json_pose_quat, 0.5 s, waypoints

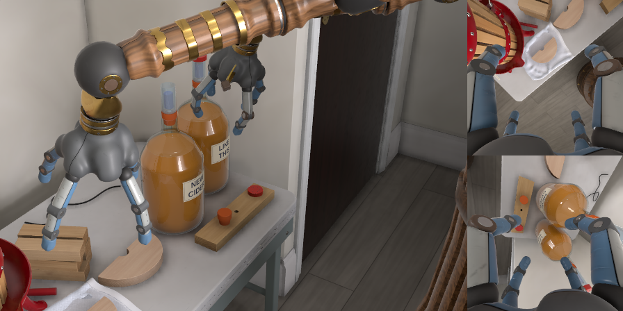R 399 -582 347, 25 -21 -94, 41 -86 30, 122, tips 0 -76 179, 66 0 179, 0 66 179, -63 0 179. L 645 -92 417, 17 -17 -97, -55 -84 5, 195, tips 0 110 179, 110 0 179, 0 -110 179, -110 0 179. Camera 456 842 1084, -5 -85 -52, -100 5 1
{"right": {"position": [0.399, -0.582, 0.347], "rotation": [0.135, 0.960, 0.226, 0.097], "gripper": 0.122, "thumb": [0.000, -0.076, 0.179], "index": [0.066, 0.000, 0.179], "middle": [0.000, 0.066, 0.179], "ring": [-0.063, 0.000, 0.179]}, "left": {"position": [0.645, -0.092, 0.417], "rotation": [0.056, 0.952, -0.282, 0.107], "gripper": 0.195, "thumb": [0.000, 0.110, 0.179], "index": [0.110, 0.000, 0.179], "middle": [0.000, -0.110, 0.179], "ring": [-0.110, 0.000, 0.179]}}

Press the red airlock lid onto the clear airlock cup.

{"right": {"position": [0.336, -0.620, 0.250], "rotation": [0.170, 0.955, 0.228, 0.081], "gripper": 0.079, "thumb": [0.000, -0.054, 0.179], "index": [0.042, 0.000, 0.179], "middle": [0.000, 0.042, 0.179], "ring": [-0.040, 0.000, 0.179]}}
